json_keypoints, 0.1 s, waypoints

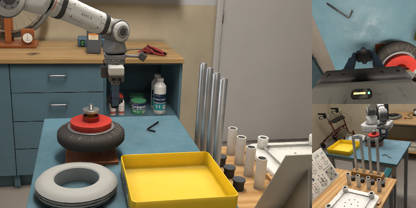R 628 369 131, 0 0 -100, 0 -100 0, 46. Base. Camera 511 -932 534, 18 94 -30, 98 -18 4
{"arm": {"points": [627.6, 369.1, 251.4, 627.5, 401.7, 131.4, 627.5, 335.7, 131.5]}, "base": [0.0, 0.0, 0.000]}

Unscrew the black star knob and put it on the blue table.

{"arm": {"points": [636.4, 382.8, 192.1, 636.8, 409.9, 72.2, 636.3, 356.0, 72.1]}, "base": [0.3, 0.0, 0.000]}
